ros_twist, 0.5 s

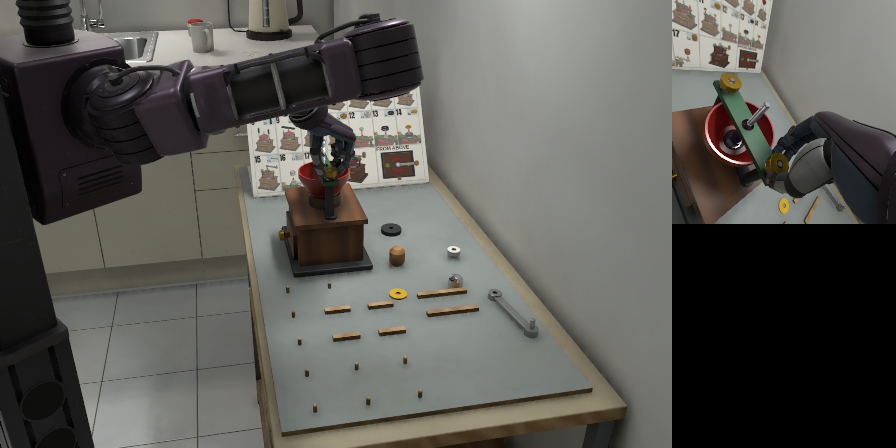R 439 -137 208, -1 1 -100, 99 -17 -1, 19, tips 13 21 105, 20 53 106, 5 54 105, -8 33 50, -18 33 44. Base. Camera -318 -889 656, 63 62 -46, 70 -72 0

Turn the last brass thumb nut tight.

twist: {linear: {x: 0.002, y: -0.002, z: 0.000}, angular: {x: -0.01, y: 0.00, z: -0.18}}
gripper: {position: 0.004}
thumb: {thumb_x: 0.000, thumb_y: 0.000, thumb_z: 0.000}
index: {index_x: 0.000, index_y: 0.000, index_z: 0.000}
middle: {middle_x: 0.000, middle_y: 0.000, middle_z: 0.000}
ring: {ring_x: 0.000, ring_y: 0.002, ring_z: -0.002}
little: {little_x: 0.000, little_y: 0.002, little_z: -0.002}
cmd_vel: {linear: {x: 0.000, y: 0.000}, angular: {z: 0.000}}
